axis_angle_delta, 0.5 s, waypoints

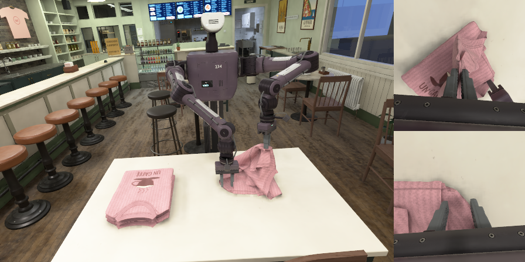R 509 55 34, 7 0 -100, 7 -100 0, 37. L 446 253 212, 14 1 -99, 80 -59 10, 6. Base. Camera 1416 6 752, -90 -8 -42, -6 100 -7

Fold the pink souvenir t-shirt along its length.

right position: 0.1 0.0 -2.3
left position: 0.0 0.0 0.0; rotation: -0.08 0.23 0.97 0.1; gripper: 0.4
base: 0.0 0.0 0.0
